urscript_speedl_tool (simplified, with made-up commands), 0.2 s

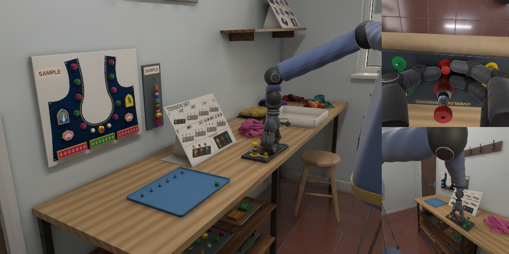R 377 558 1569, 0 100 0, -59 0 -80, 14, tips 0 -19 159, 15 18 160, -15 18 160. Camera 581, -1 26 96, 100 4 0

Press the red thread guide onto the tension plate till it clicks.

speedl(in_tool([0.000, 0.000, 0.000, 0.00, 0.00, 0.00]), a=5)
rq_move(243)
set_thumb([0.000, 0.009, 0.000])
set_index([0.000, -0.010, 0.000])
set_middle([0.000, -0.011, 0.000])
